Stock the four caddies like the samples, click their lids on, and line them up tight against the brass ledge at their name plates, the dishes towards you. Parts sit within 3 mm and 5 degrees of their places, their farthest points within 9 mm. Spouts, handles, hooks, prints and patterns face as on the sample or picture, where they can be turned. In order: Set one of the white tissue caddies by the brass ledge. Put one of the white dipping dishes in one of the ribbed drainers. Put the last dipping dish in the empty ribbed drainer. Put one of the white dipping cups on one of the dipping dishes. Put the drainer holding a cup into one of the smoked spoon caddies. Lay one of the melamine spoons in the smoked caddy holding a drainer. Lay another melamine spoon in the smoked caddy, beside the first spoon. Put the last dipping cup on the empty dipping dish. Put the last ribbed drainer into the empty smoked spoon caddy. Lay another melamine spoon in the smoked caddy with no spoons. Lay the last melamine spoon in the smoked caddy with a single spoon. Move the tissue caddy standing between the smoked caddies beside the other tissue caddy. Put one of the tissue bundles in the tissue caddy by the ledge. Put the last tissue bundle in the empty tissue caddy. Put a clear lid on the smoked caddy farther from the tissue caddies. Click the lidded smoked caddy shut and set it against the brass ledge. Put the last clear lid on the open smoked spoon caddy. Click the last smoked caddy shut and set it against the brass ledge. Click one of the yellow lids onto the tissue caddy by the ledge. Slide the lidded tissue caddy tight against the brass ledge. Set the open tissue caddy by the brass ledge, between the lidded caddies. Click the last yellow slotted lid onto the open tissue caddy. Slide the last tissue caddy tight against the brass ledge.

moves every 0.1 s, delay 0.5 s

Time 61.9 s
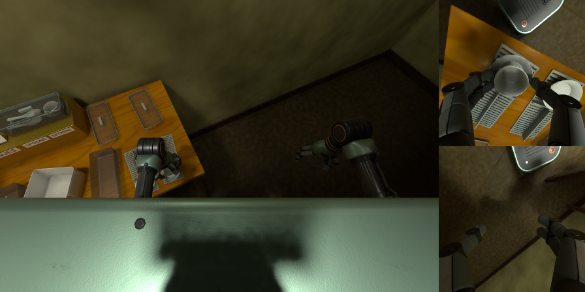C566 R593671312500600500406500533087t500447646i512552647m488551647e603616233 L449697311500600500435500424062t500540646i512461647m488461647e448627232 E500565

L500500500t500495500i500505500m500505500
Lt500495500i500505500m500505500
Lt500495500i500505500m500505500
Lt500495500i500505500m500505500
Lt500495500i500505500m500505500
Lt500500499i500505500m500501500
Lt500497499i500502499m500502499
hold
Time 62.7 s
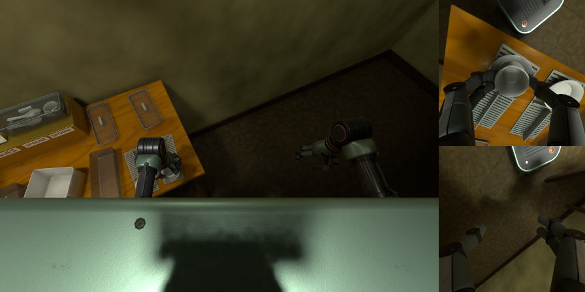C566 R593671312500600500406500533087t500447646i512552647m488551647e603616233 L449697311500600500435500424054t500536646i512465647m488465647e448627233 E500565

Li500500499
Li500501500m500501500
hold
hold
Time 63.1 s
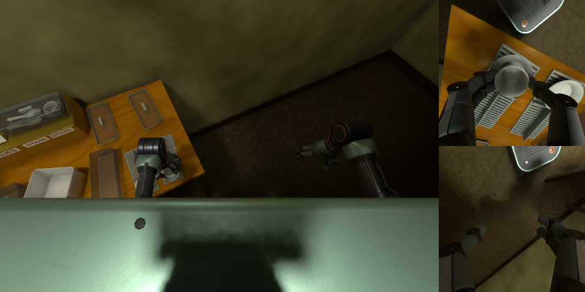C566 R593671312500600500406500533087t500447646i512552647m488551647e603616233 L449697311500600500435500424049t500534646i512469647m488468647e448627233 E500565

L499497499
L499496499
L500497499
L501499499500500499500
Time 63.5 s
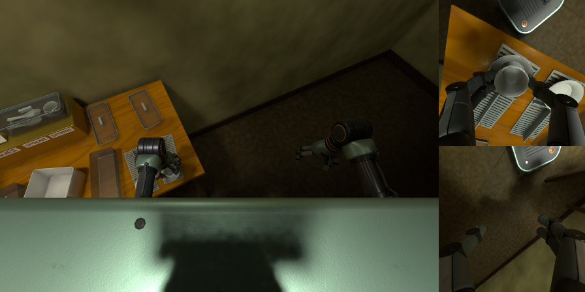C566 R593671312500600500406500533087t500447646i512552647m488551647e603616233 L449697311500600500435500424049t500534645i512468646m488467646e448627233 E500565

L500500499
L499501499t500498500
Lt500499500i500501500m500501500
Lt500501500i500499500m500499500
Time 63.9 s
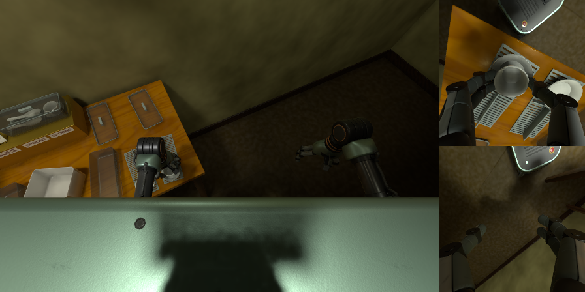C566 R593671312500600500406500533087t500447646i512552647m488551647e603616233 L449696311500600500435500424049t500533645i512467646m488467646e448627232 E500565

Lt500502500i500498500m500498500
Lt500504500i500496500m500496500
Lt500505500i500495500m500495500
Lt500505500i500495500m500495500
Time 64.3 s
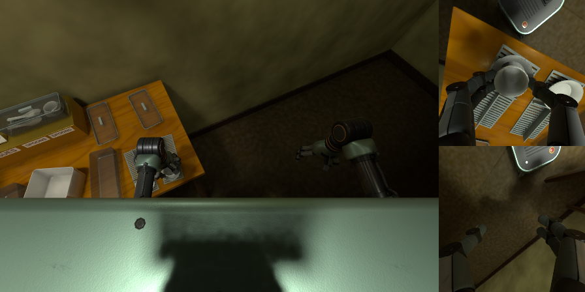C566 R593671312500600500406500533087t500447646i512552647m488551647e603616233 L449697311501600500435500424049t500533645i512467646m488467646e448627232 E500565

hold
hold
hold
L500500499i500499500
hold
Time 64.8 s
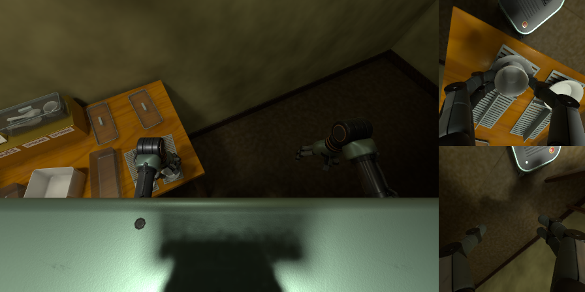C566 R593671312500600500406500533087t500447646i512552647m488551647e603616233 L449697311501600500435500424056t500537645i512464647m488464646e448627232 E500565

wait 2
L499493499
L499486499t500496500i500504500m500504500
L499479500t500488500i500512500m500512500
L499476501500502500500t500488500i500512500
L497482507500506500500t500488500i500512500m500512500
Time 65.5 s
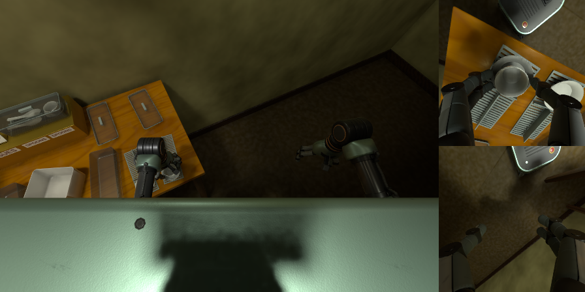C566 R593671312500600500406500533087t500447646i512552647m488551647e603616233 L449697311501600500435500424062t500540645i512461646m488461646e448627232 E500565

L494490514500512500500t500488500i500512500m500512500
L491498522500520500500t500488500i500512500m500512500
L490503525500525501500t500498500i500502500m500501500
L490506525500525501500t500491497i500507498m500507498
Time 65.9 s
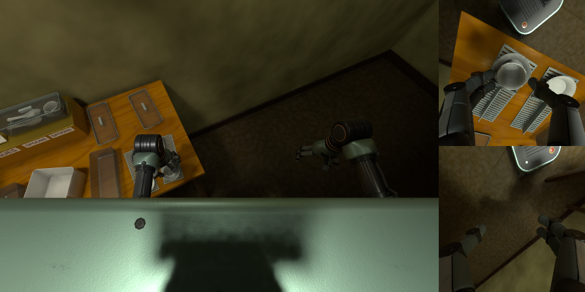C566 R593671312500600500406500533087t500447646i512552647m488551647e603616234 L449690311501600500434501425050t500534646i512467647m488467647e449627232 E500565

L491508521500521500500t500498500i500502500m500502500
L493512514501515500500t500491497i500507498m500507498
L496515507501508500500t500500501i500501501m500501501
L499510502t500498500i500502500m500502500
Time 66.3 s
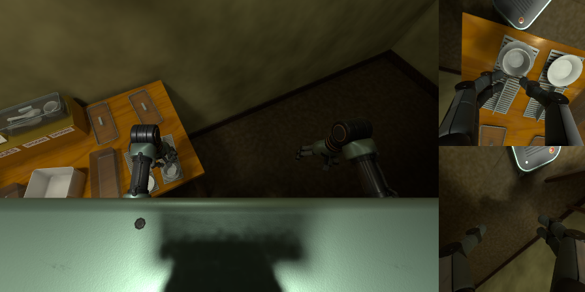C566 R593671312500600500406500533087t500447646i512552647m488551647e603616234 L446687319501600500419500441023t500520646i512480647m488480647e446627238 E500565

L499503500500501500500t500492497i500507498m500507498
Lt500499500i500501500m500501500
Lt500495499i500505499m500505499
Lt500506503i500497502m500497502
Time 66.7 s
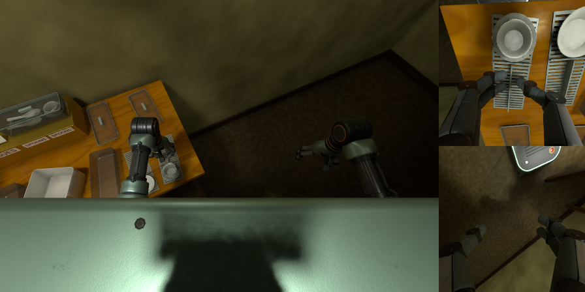C566 R593671312500600500406500533087t500447646i512552647m488551647e603616233 L443692326500600500406500465013t500514644i512485646m488484646e443627247 E500565

L500499499
hold
hold
Li500499500
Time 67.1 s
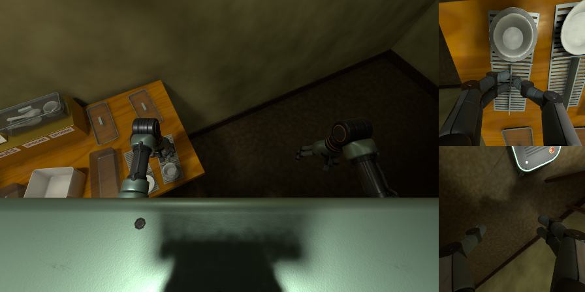C566 R593671312500600500406500533087t500447646i512552647m488551647e603616233 L443694327500600500406500467006t500511643i512488645m488487645e443627248 E500565

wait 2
L500508499501500500500
L500515499t500495500i500504500m500505500
L500517499i500505500
L500514500t500494500i500505500m500506500
L500508499t500494500i500505500m500506500
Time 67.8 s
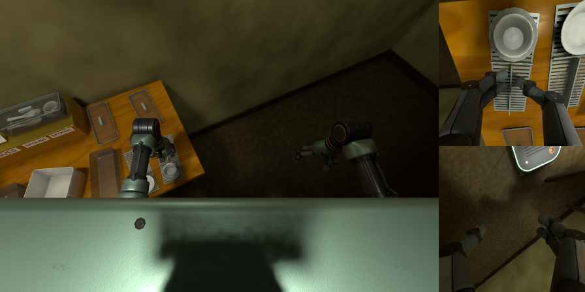C566 R593671312500600500406500533087t500447646i512552647m488551647e603616233 L443694327500600500406500467013t500516646i512485647m488485647e443627248 E500565

L499502499t500495500i500505500m500506500
Lt500499500i500505500m500505500
Lt500495498i500503499m500504498
Lt500487493i500509495m500510494
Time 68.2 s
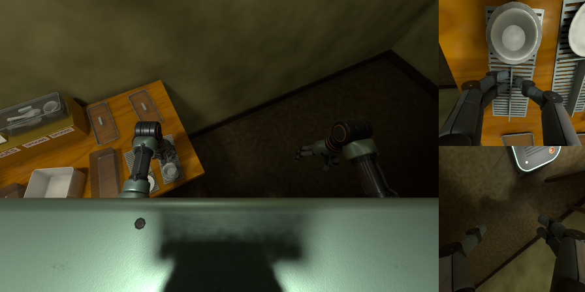C566 R593671312500600500406500533087t500447646i512552647m488551647e603616233 L443699327500600500406500467008t500513646i512488647m488488647e443627249 E500565

Lt500479488i500514492m500515492
Lt500479488i500515492m500516492
hold
L500499499
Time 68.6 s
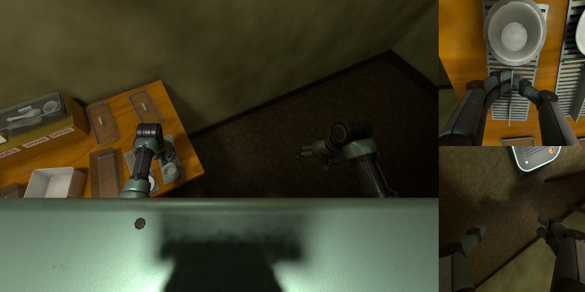C566 R593671312500600500406500533087t500447646i512552647m488551647e603616233 L443701327500600500406500467000t500509646i512492647m488492648e443627249 E500565

hold
hold
L501499499
hold
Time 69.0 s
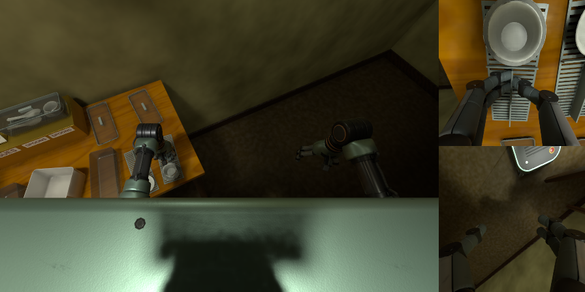C566 R593671312500600500406500533087t500447646i512552647m488551647e603616233 L443701327500600500406500467000t500507645i512493646m488493646e443627249 E500565

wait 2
L499493500
L499485501500499500500
L498476504500497500500
L498469508500495500500
L497464511500493500500
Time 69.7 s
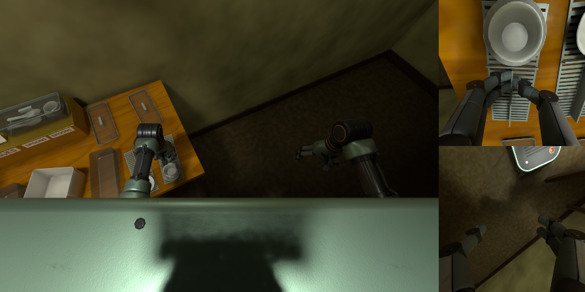C566 R593671312500600500406500533087t500447646i512552647m488551647e603616233 L444701327500600500406500467000t500507645i512493646m488493646e443627249 E500565

L497465511500492500500
L497464513500492500500
L497467511499493500500
L497471510500495500500
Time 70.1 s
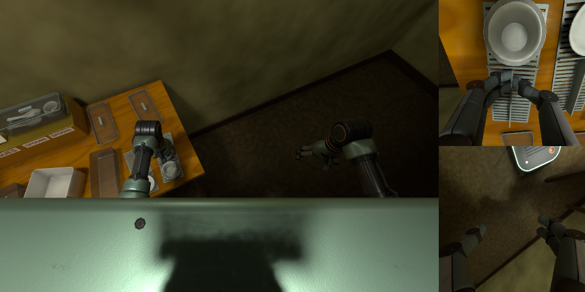C566 R593671312500600500406500533087t500447646i512552647m488551647e603616233 L443696328500600500406500465000t500507645i512493646m488493646e443627249 E500565

L498478506500497500500
L499487503500498500500
L499496500
hold
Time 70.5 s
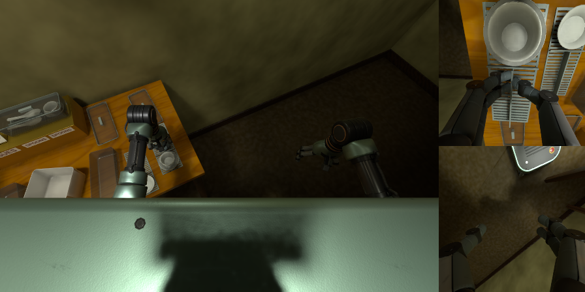C566 R593671312500600500406500533087t500447646i512552647m488551647e603616233 L442681333500600501411500455000t500507645i512493646m488493646e442626253 E500565

hold
hold
B500501500
B498504500
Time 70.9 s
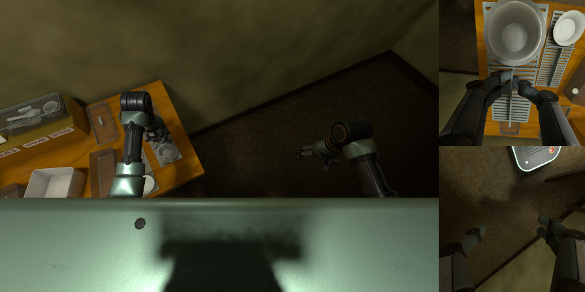C566 R593671312500600500406500533087t500447646i512552647m488551647e603616233 L442672336500600500414500450000t500507645i512493646m488493646e442625257 E500565

B495509500
B491515500
B488521500
B484528500
B481534500
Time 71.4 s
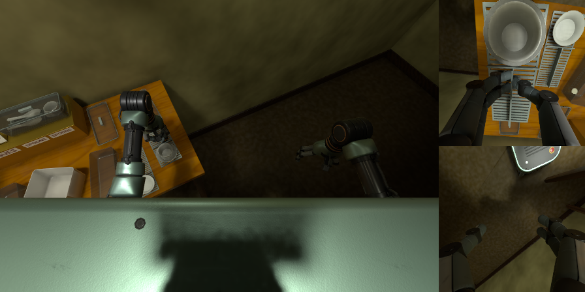C566 R593671312500600500406500533087t500447646i512552647m488551647e603616233 L442672337500600500414500450000t500507645i512493646m488493646e442625258 E500565

B478539500
B475543500
B472547500
B470551499
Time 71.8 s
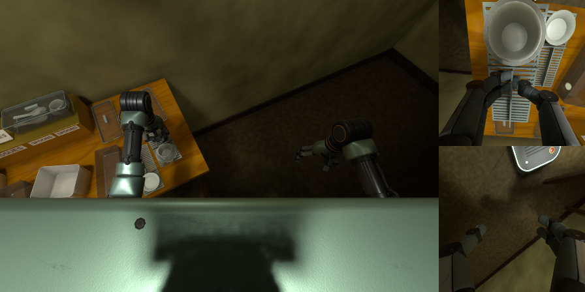C566 R592671312500600500405500533087t500447646i512552647m488551647e604616233 L441672336499600500414500450000t500507645i512493646m488493646e442625258 E500565

B469555499
B467559500
B466560500
B464562500
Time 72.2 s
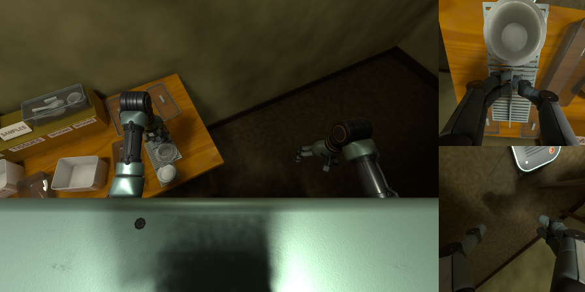C566 R593671312500600500406500533087t500447646i512552647m488551647e605616234 L441672336499600500414500450000t500507645i512493646m488493646e444625258 E500565

B464563500
B464564500
B464563499
B465561499
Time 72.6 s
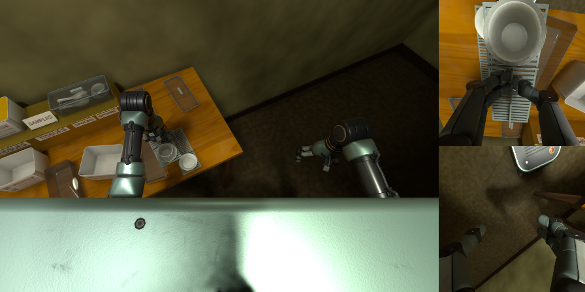C566 R593671312500600500406500533087t500447646i512552647m488551647e606616235 L441672336499600500414500450000t500507645i512493646m488493646e444625259 E500565

B465561500
B467559500
B468556500
B470551500
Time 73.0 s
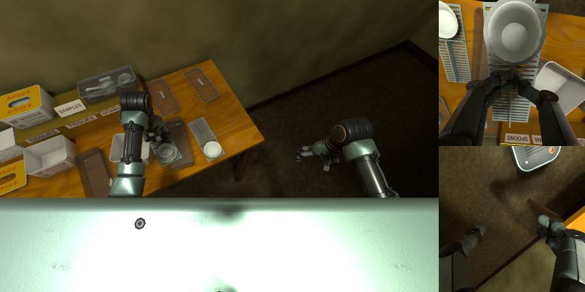C566 R593671312500600500406500533087t500447646i512552647m488551647e607616235 L442672337500600500414500450000t500507645i512493646m488493646e445625260 E500565

B472548500
B475544500
B478539500
B481533500
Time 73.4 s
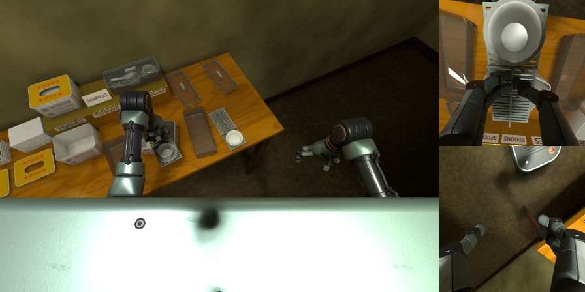C566 R593671312500600500406500533087t500447646i512552647m488551647e606616235 L442672337500600500414500450000t500507645i512493646m488493646e445625259 E500565

B484528500
B488522500
B491515500
B495509499
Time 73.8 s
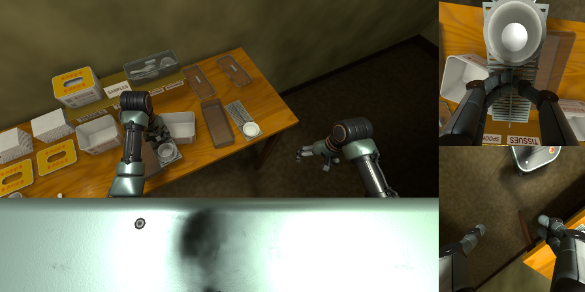C566 R593671312500600500406500533087t500447646i512552647m488551647e606616235 L442672337500600500414500450000t500507645i512493646m488493646e444625259 E500565

hold
hold
hold
hold
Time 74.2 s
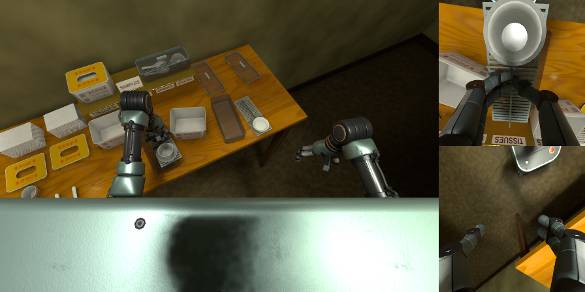C566 R593671312500600500406500533087t500447646i512552647m488551647e605616234 L442672337500600500414500450000t500507645i512493646m488493646e443625259 E500565

hold
hold
hold
hold
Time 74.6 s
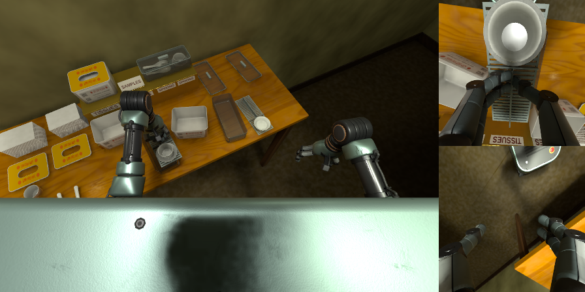C566 R593671312500600500406500533087t500447646i512552647m488551647e603616233 L442672337500600500414500450000t500507645i512493646m488493646e442625258 E500565

hold
L497508498
L494516496
L492520495
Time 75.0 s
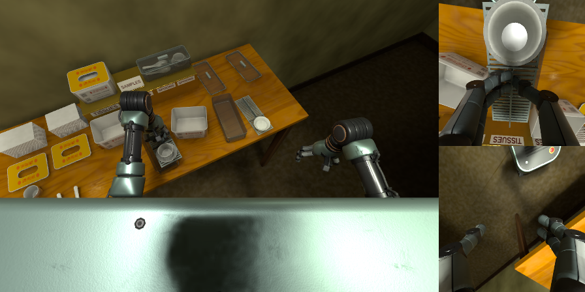C566 R593671312500600500406500533087t500447646i512552647m488551647e604616233 L442672337500600500414500450000t500507645i512493646m488493646e442625258 E500565

L493519495
L496511497
hold
L500499499
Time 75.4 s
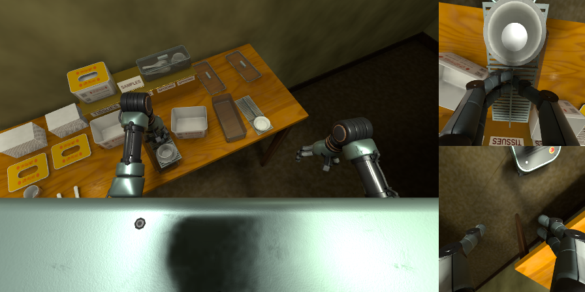C566 R593671312500600500406500533087t500447646i512552647m488551647e603616233 L441674336499600500414500450000t500507645i512493646m488493646e441625257 E500565

hold
hold
hold
L499499499
